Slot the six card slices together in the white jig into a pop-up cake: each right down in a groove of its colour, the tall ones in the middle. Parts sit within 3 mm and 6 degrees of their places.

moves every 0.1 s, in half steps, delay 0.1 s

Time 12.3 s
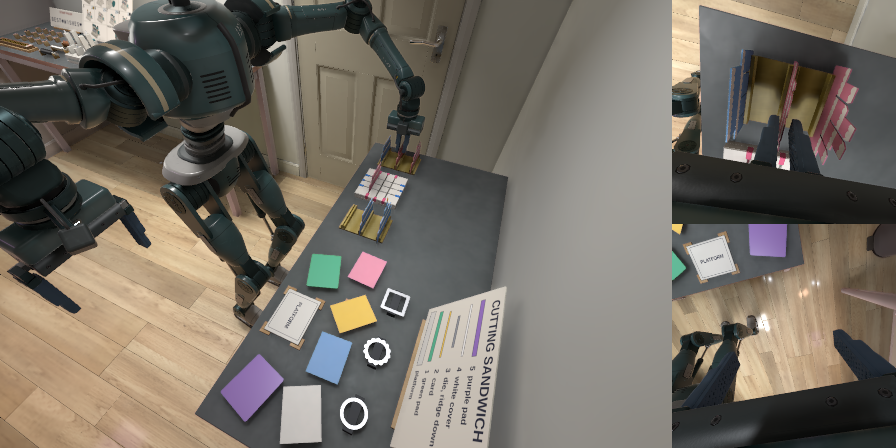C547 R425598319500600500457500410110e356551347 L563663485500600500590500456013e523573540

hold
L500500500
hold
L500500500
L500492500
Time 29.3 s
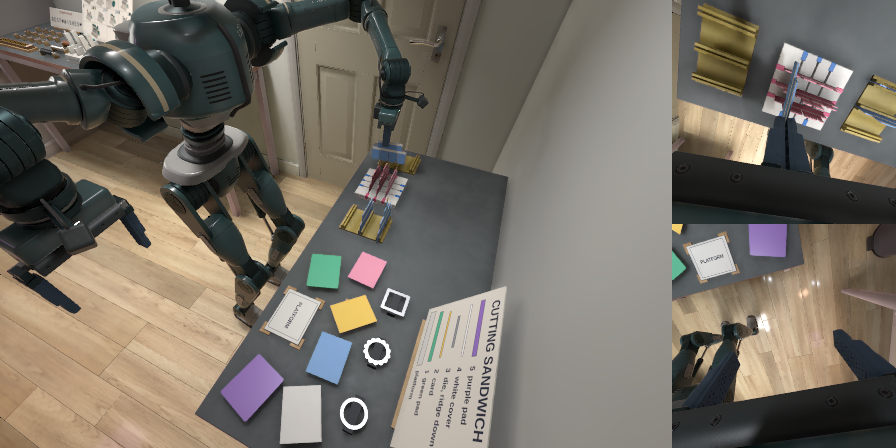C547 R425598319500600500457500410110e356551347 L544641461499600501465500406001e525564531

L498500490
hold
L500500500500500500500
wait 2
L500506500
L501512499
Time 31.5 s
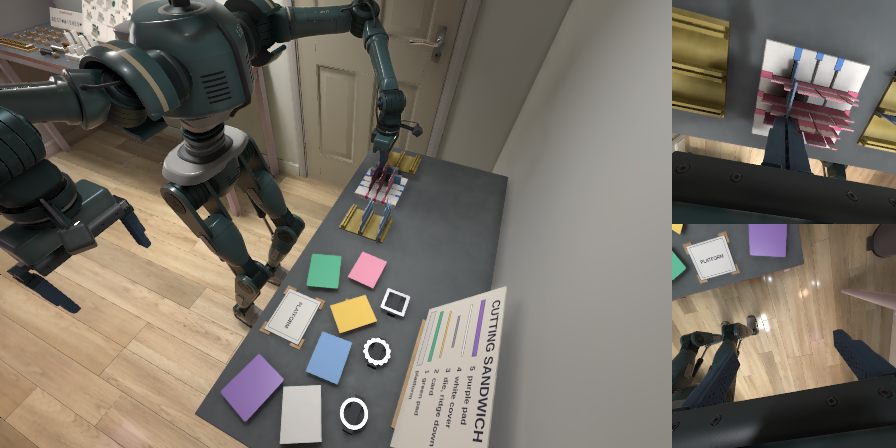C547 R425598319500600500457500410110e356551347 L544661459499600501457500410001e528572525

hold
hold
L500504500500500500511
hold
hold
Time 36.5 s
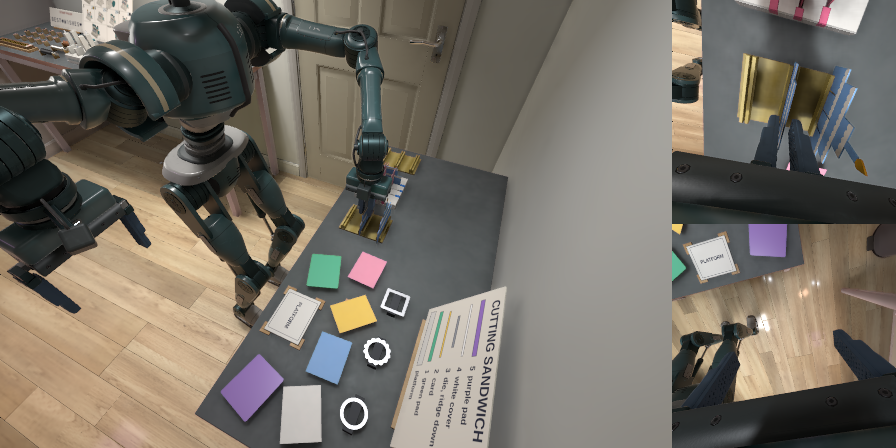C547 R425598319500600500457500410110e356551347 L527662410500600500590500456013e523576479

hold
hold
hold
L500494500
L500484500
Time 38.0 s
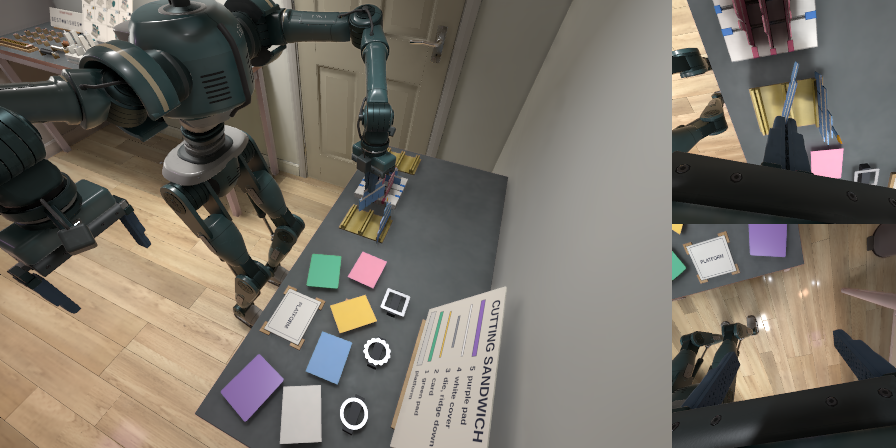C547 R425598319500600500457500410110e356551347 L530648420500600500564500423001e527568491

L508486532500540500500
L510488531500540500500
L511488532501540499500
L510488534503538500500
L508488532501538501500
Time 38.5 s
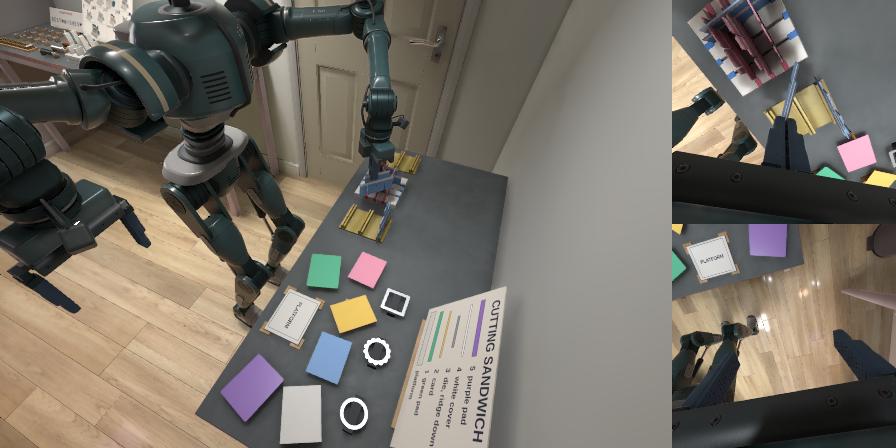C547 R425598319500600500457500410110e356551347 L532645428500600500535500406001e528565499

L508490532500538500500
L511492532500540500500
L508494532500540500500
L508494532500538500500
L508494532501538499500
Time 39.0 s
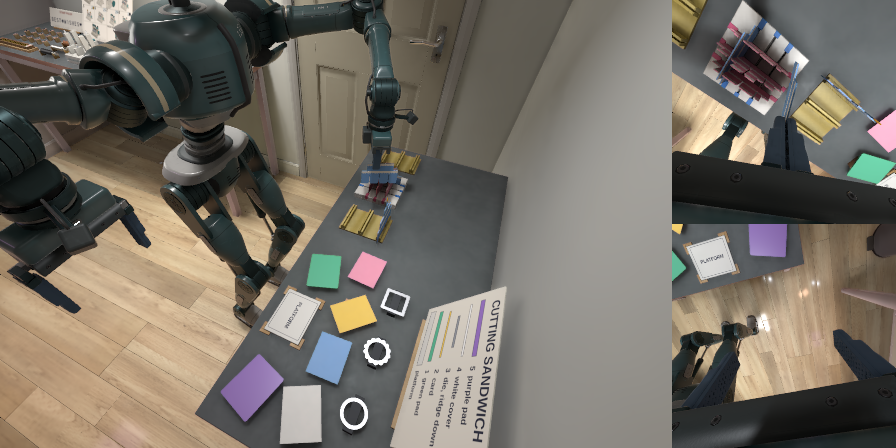C547 R425598319500600500457500410110e356551347 L535642437500600500496500400001e529564508

L511496532501540499500
L511498532500540500500
L510500531501538501500e497492527
L507500528501534501500e497494524
L504500517500520500500
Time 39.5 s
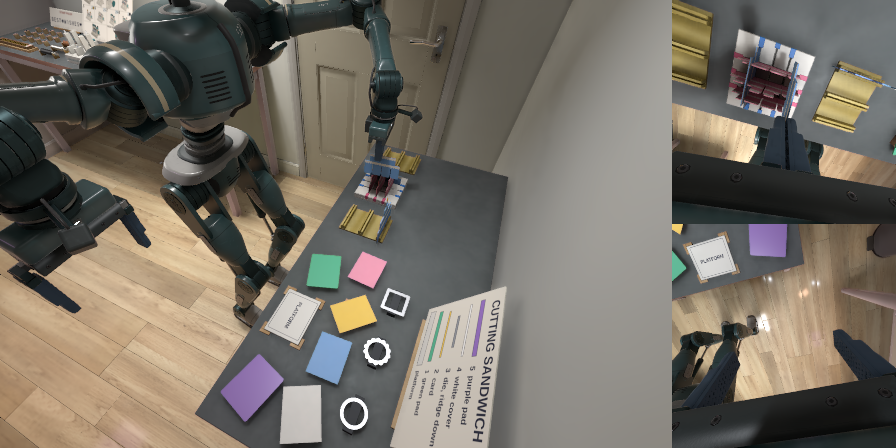C547 R425598319500600500457500410110e356551347 L537641446499600500462500408001e528564517

hold
hold
hold
L501504499503500500500
L504508498
L504514498
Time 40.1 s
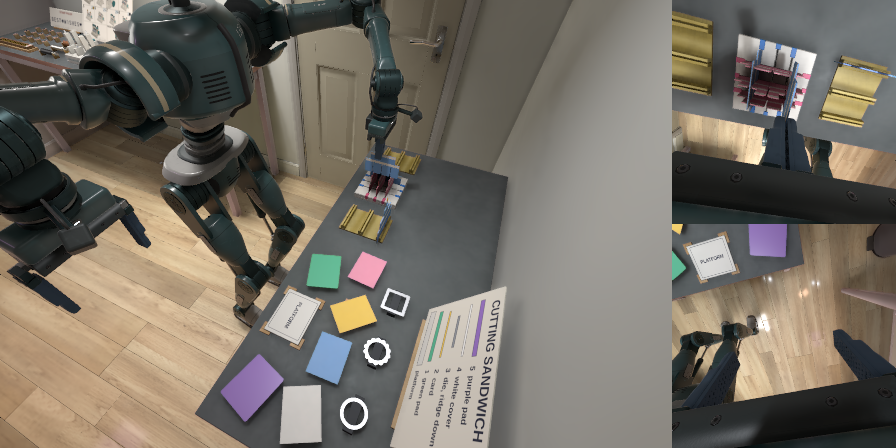C547 R425598319500600500457500410110e356551347 L538642447500600501457500410001e528564518

L501518499
L500526500
L500530500
L500534500
L500534500
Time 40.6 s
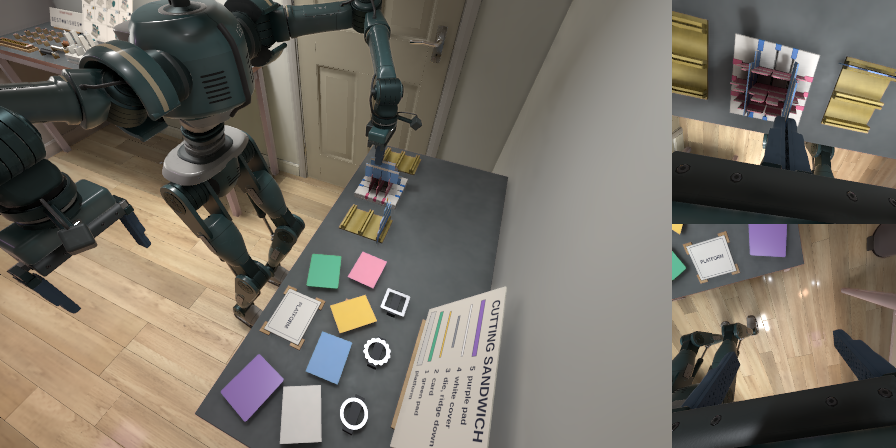C547 R425598319500600500457500410110e356551347 L538647447499600501456501410001e529567517

L501532501
L500528500
L500528500
L500530500
L500528500
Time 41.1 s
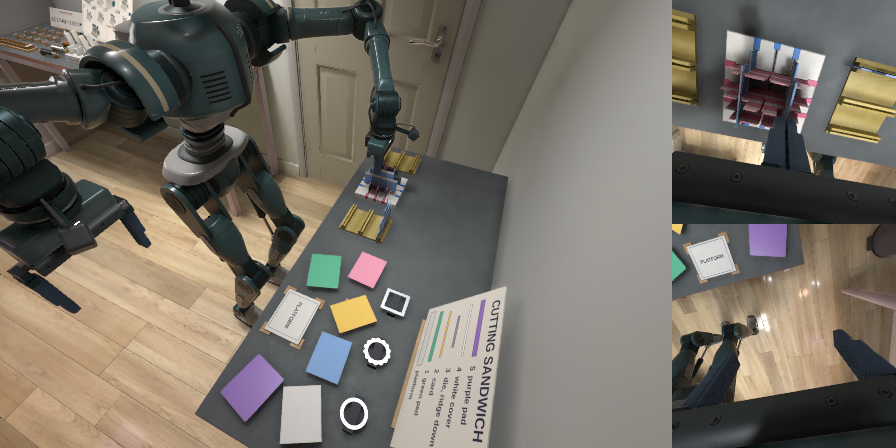C547 R425598319500600500457500410110e356551347 L538656447499600501456501410001e529571515

L500524500
L500518500
L500514500
L500508500
hold
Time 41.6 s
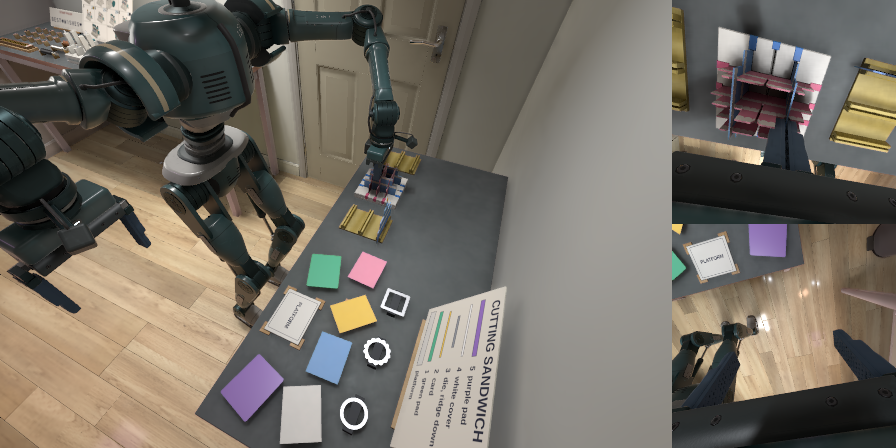C547 R425598319500600500457500410110e356551347 L538661447499600501456501410001e529574514

hold
L501504501500500500511
hold
hold
hold
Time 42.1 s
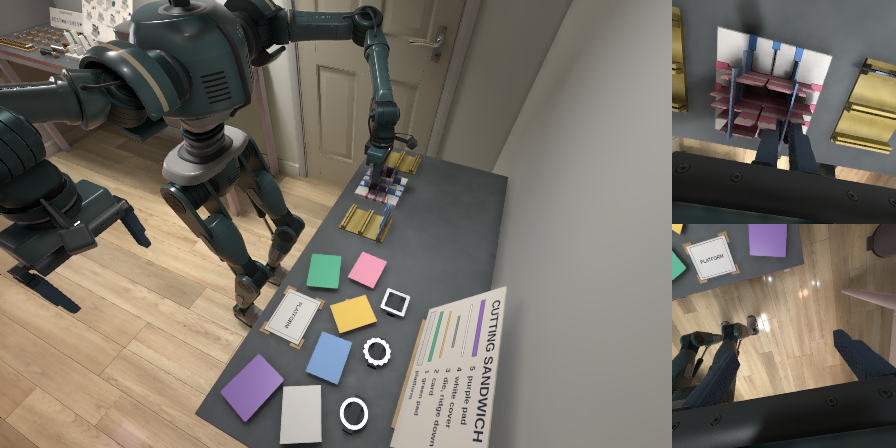C547 R425598319500600500457500410110e356551347 L538662447499600501456501410012e529575514

L500498500
L500492500
L500484500500500500504
L499472499
L499462499500500500511
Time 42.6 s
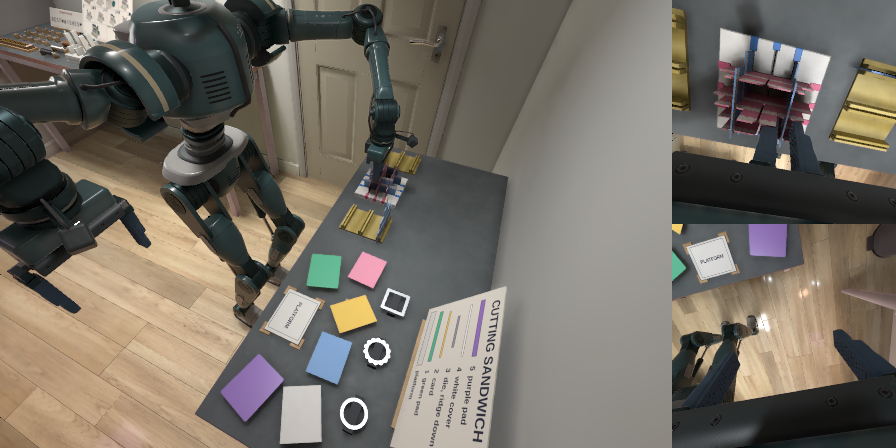C547 R425598319500600500457500410110e356551347 L538660447499600501456501410016e529574514

L500456500e499472504
L501454499500498500500
L498458487500486500500
L497464473500472500500
L500470465500464500500
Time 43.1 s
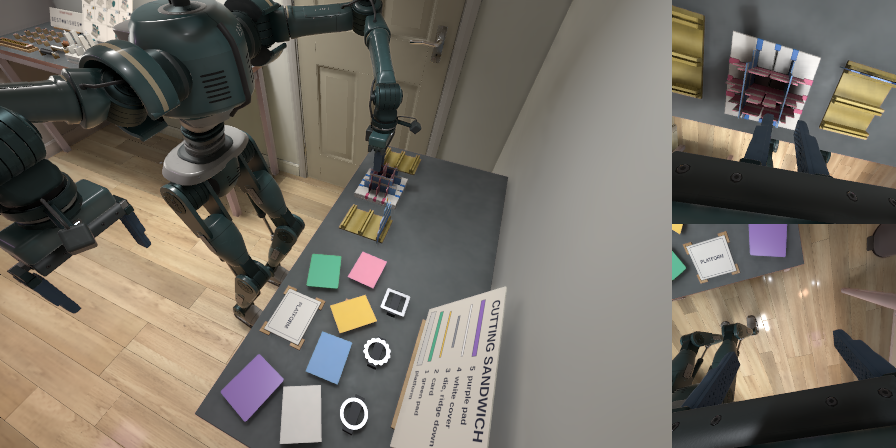C547 R425598319500600500457500410110e356551347 L538648445500600501463501407026e529568515

L501474463500462500500
L501476460500460500500
L500478462500460500500
L501482463500460500500
L501484463499462499500
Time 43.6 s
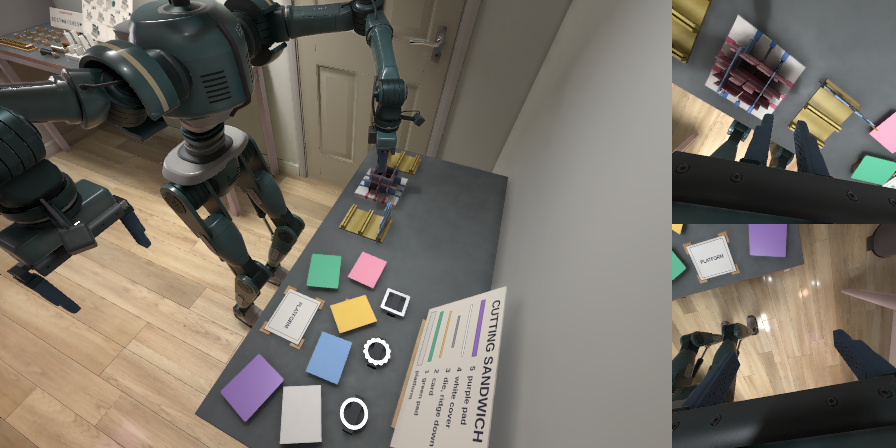C547 R425598319500600500457500410110e356551347 L538642435499600501498501400026e529565507

L503486462499462499500
L500488462499460501500
L500490462499460501500
L501492463500462500500e493490463
L501494463500462500500
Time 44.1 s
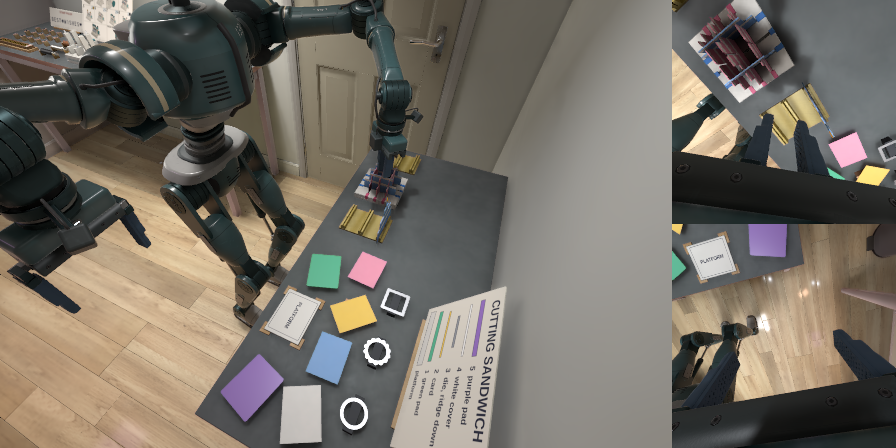C547 R425598319500600500457500410110e356551347 L539639425499600500534501406026e528564498

L501494463499462499500
L500498462499460499500
L500500462500460500500
L501502463500462500500
L501504463500462500500
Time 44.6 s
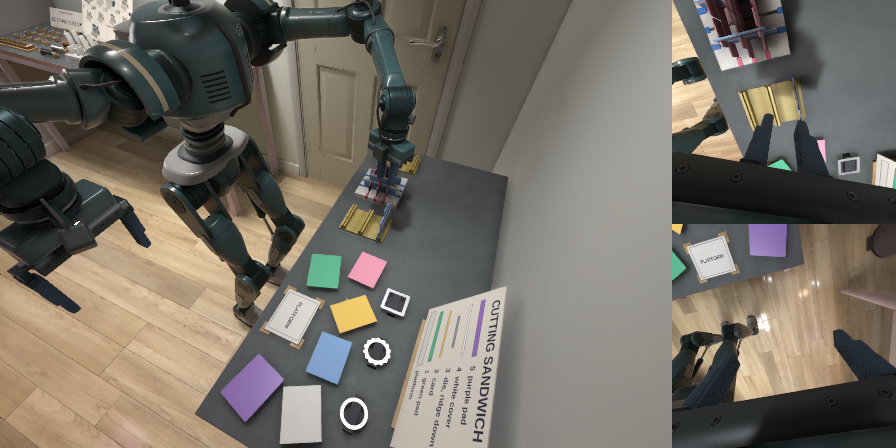C547 R425598319500600500457500410110e356551347 L539638415500600500565501424026e526564488

L501508463500462500500
L501512463499462499500
L500518465499462499500
L500524467500466500500
L501532479500480500500
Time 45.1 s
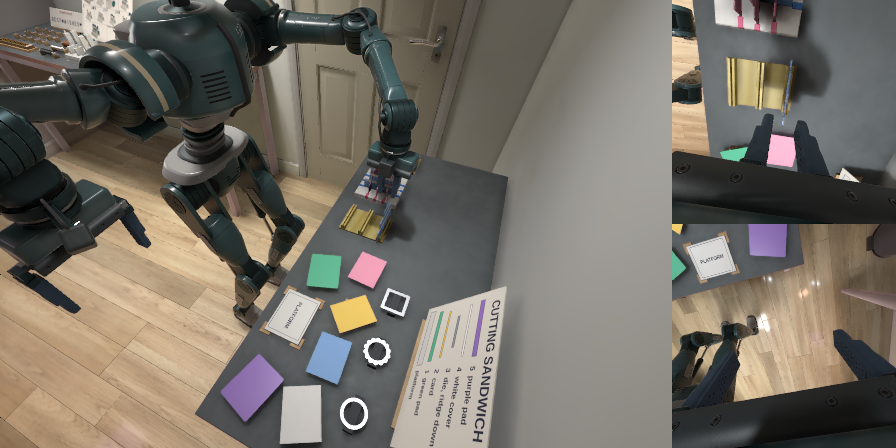C547 R425598319500600500457500410110e356551347 L539641405500600500587500451026e523567478

L501538493
L501534501
L501526501
L500512500
hold
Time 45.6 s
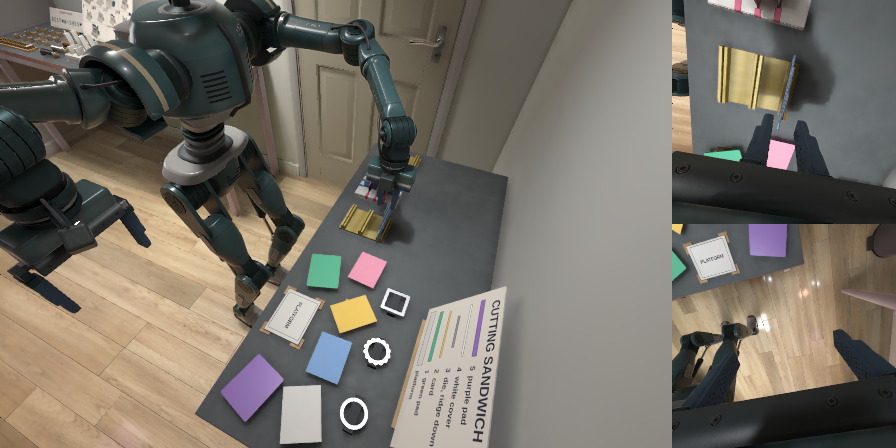C547 R425598319500600500457500410110e356551347 L539649404500600500590500456026e521572474

L500500500
hold
L500502500500498500500
L500514500
L501526501500500500494
L501532501
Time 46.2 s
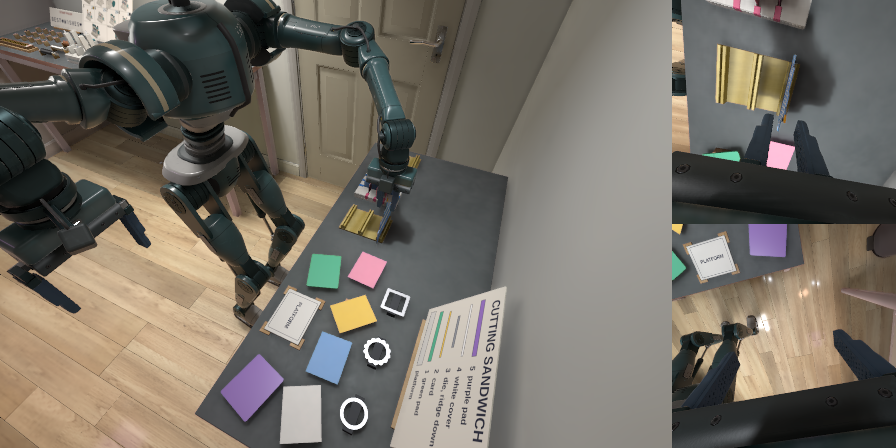C547 R425598319500600500457500410110e356551347 L539651404500600500590500457026e521573473

L500530500500500500491
L500524500
L500514500
L500506500
hold
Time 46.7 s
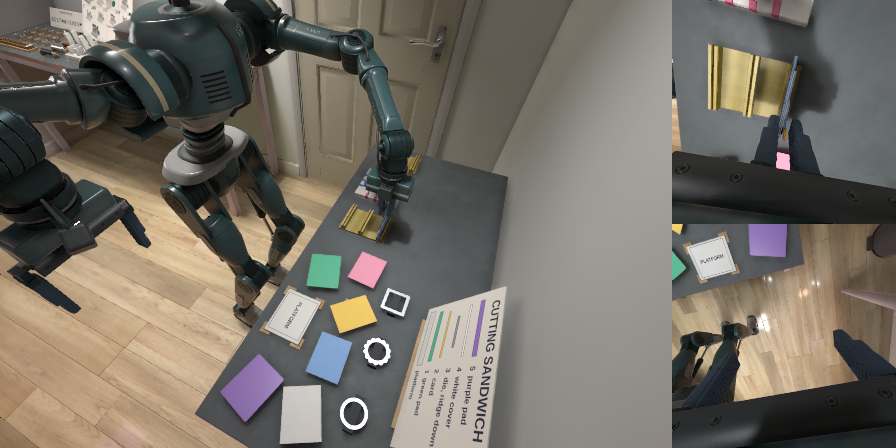C547 R425598319500600500457500410110e356551347 L540657404500600500590500457014e521577473

hold
L500500500500500500487
hold
hold
hold
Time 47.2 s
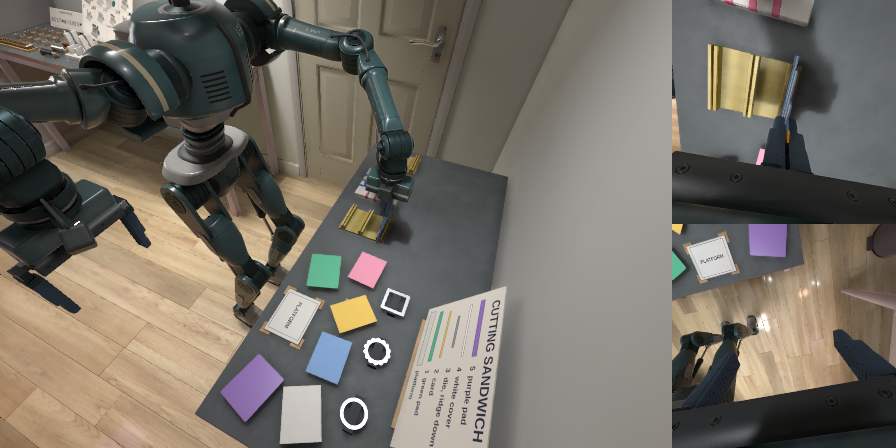C547 R425598319500600500457500410110e356551347 L539657404500600500590500457002e520577472

L500498500
L500492500
L500484500
L500474500
L500466503500502500500
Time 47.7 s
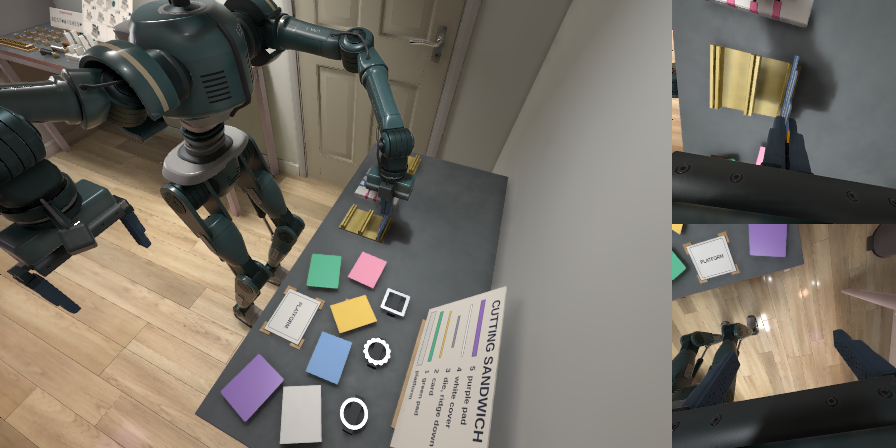C547 R425598319500600500457500410110e356551347 L539655404500600500590500457002e521576473

L499464516500514500500
L501466531500528500500
L503468541500536500500
L502470542500538500500
L502474542500540500500
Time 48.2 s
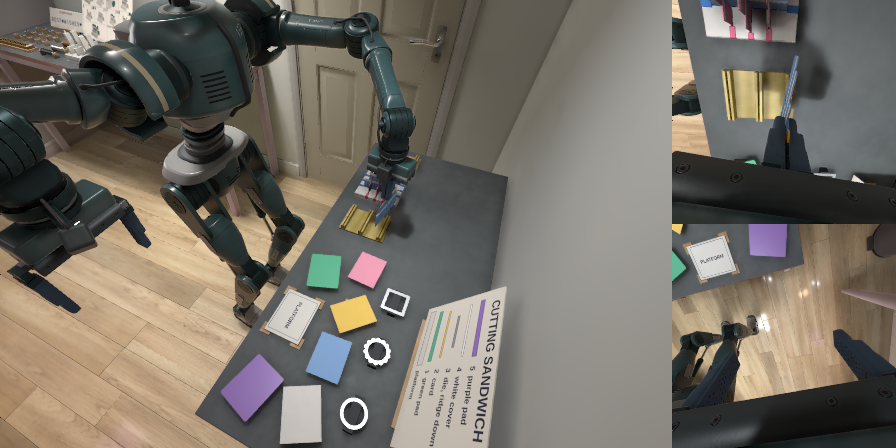C547 R425598319500600500457500410110e356551347 L540646410500600500579500439002e524570480

L502476542500540500500e512474543
L500476544500540500500
L500476544500538500500
L502478542501538501500
L502480542501540501500
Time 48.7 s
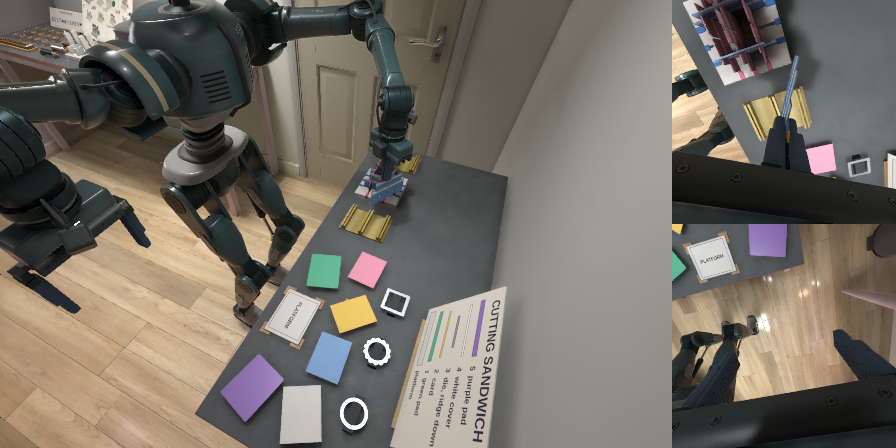C547 R425598319500600500457500410110e356551347 L540639422500600499552499415002e527564493

L502482542500540500500
L502482542501538499500
L502482542501538499500
L500484544500540500500
L500486544500540500500
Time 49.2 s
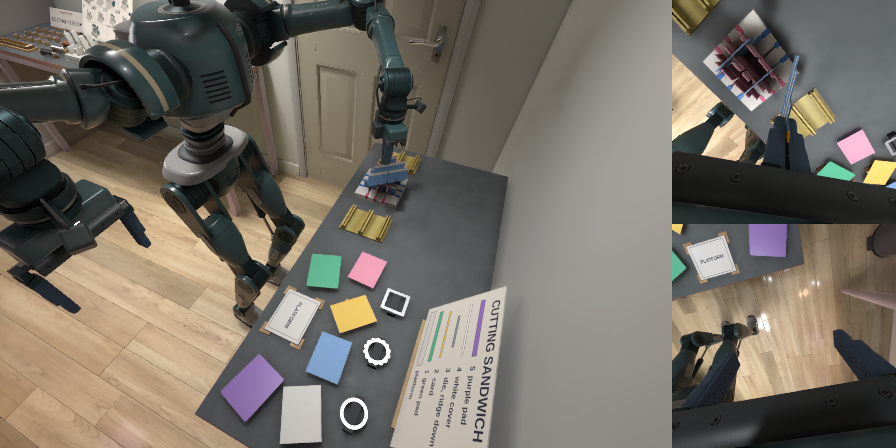C547 R425598319500600500457500410110e356551347 L540634433500600500518500402002e528561505

L500486544501538501500
L502488542503538500500
L502492542501540499500
L502496542500540500500
L502496542501538501500e493496543
